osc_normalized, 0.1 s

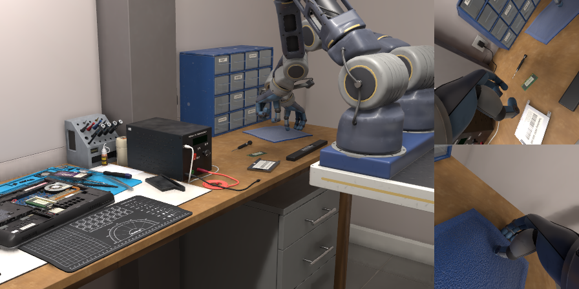R 750 -500 766, 7 -2 -100, -32 -95 0, 28, tips 13 19 104, 17 59 106, 3 60 105, -10 60 102. L 616 -112 873, 0 0 -100, -98 18 0, 12, tips 14 -22 90, 14 -57 92, 6 -36 62, -9 -34 55. Camera -233 1266 1238, 58 -77 -26, -80 -61 0

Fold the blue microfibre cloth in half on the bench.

[0.000, 0.000, -0.006, 0.000, 0.000, 0.000, 0.55, 0.000, 0.000, 0.000, 0.000, -0.007, 0.000, 0.000, -0.006, 0.001, 0.000, -0.006, 0.000, 0.000, 0.000, 0.000, 0.000, 0.000, 0.000, 0.70, 0.000, 0.000, 0.000, 0.000, 0.000, 0.000, 0.000, 0.000, 0.000, 0.000, 0.000, 0.000]
